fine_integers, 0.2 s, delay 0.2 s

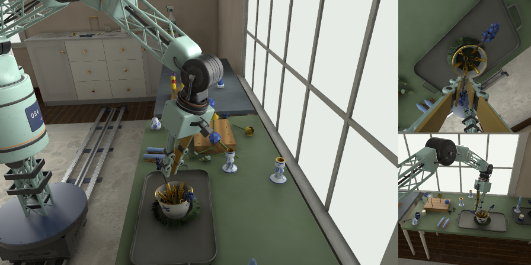R 786 -525 147, -31 14 -94, -75 -65 15, 17. Base. Camera 849 -1296 689, 4 88 -48, 100 -6 -3
78589,-52530,14713,27933,-13121,-5405,1699,0,0,0

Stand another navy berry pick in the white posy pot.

81505,-48985,17881,28030,-12882,-5375,1700,-3,-16,0
